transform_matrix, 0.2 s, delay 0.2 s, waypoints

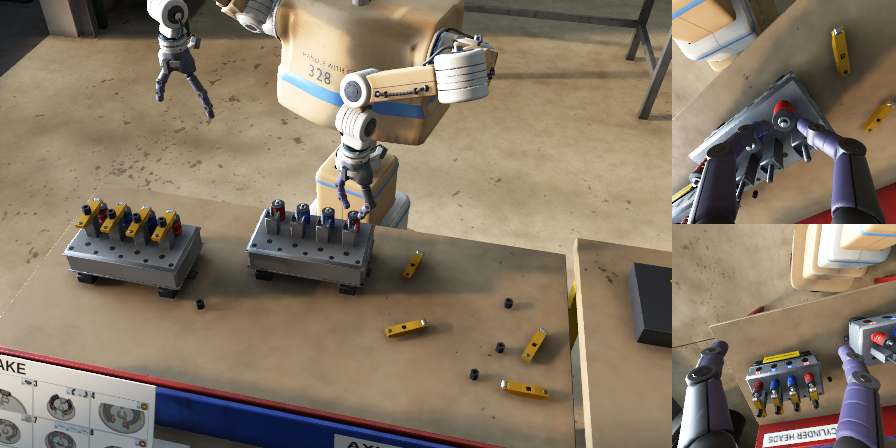R 325 -307 298, 0 0 -100, 0 100 0, 126, tips 0 -74 146, 0 74 147. L 326 146 161, 0 0 -100, 33 94 0, 31, tips 0 24 146, 0 -24 147. Base. Camera 1321 622 1142, -65 -34 -68, -47 88 1
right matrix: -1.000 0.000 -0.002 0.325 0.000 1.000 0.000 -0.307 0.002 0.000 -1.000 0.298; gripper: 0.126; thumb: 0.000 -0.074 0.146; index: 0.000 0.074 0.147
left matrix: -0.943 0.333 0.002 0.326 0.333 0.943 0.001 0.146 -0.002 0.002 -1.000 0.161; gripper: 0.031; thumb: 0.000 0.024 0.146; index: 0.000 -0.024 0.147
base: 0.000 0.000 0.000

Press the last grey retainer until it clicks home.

right matrix: -1.000 -0.001 -0.001 0.325 -0.001 1.000 -0.001 -0.307 0.001 -0.001 -1.000 0.298
left matrix: -0.943 0.333 0.002 0.326 0.333 0.943 0.001 0.147 -0.002 0.002 -1.000 0.161; gripper: 0.016; thumb: 0.000 0.017 0.146; index: 0.000 -0.016 0.146
